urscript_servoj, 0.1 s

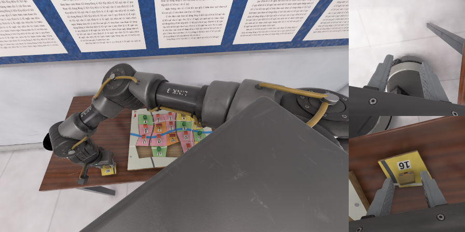R joints 76 -20 -117 68 -65 -4 30, 425 104 793, 0 0 -100, 50 86 0, 44. L joints 90 72 -114 107 -66 -7 -20, 395 503 879, 0 -1 -100, 60 -80 0, 44. Torso joints 788. Base. Head -37 57. Camera 106 -41 1470, 43 -32 -84, -60 -80 0
servoj([1.3349, -0.3442, -2.0345, 1.1792, -1.1381, -0.0618, 0.5199]) # right
rq_move(154) # right
servoj([1.5664, 1.2635, -1.9923, 1.8678, -1.1596, -0.1180, -0.3540]) # left
rq_move(152) # left
set_torso([0.788])
set_base([0.000, 0.000, 0.0000])
set_head([-0.6401, 0.9993])

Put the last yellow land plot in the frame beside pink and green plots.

servoj([1.3202, -0.3449, -2.0442, 1.1669, -1.1233, -0.0724, 0.5105]) # right
set_base([0.000, 0.000, 0.0001])
set_head([-0.6386, 0.9993])
